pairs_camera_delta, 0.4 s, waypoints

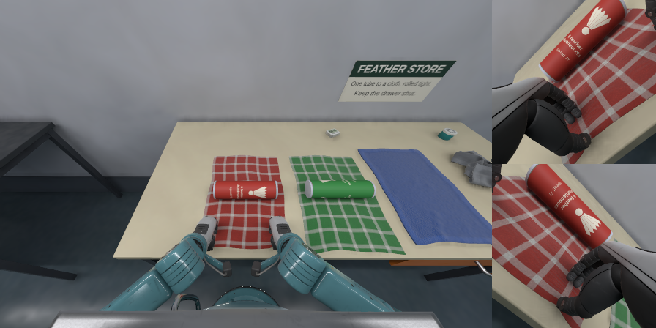R 91 238 531, 0 64 77, 0 -77 64, 28, tips 15 25 125, 21 68 126, 4 68 126. L -108 239 531, 1 64 77, 0 77 -64, 28, tips 15 -25 124, 21 -68 125, 4 -67 125. Base. Head 0 49. Camera 1372, 0 -66 -75

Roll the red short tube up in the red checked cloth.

R: position x=+1 y=-2 z=+5 rotation rx=+0.1 ry=+0.1 rz=+0.0 grip=-13 thumb thumb_x=+1 thumb_y=+9 thumb_z=-2 index index_x=+0 index_y=-7 index_z=-1 middle middle_x=+0 middle_y=-5 middle_z=-1 | L: position x=-1 y=-3 z=+6 rotation rx=+0.1 ry=-0.1 rz=+0.1 grip=-10 thumb thumb_x=+0 thumb_y=-5 thumb_z=+0 index index_x=+0 index_y=+5 index_z=+0 middle middle_x=+0 middle_y=+6 middle_z=+0
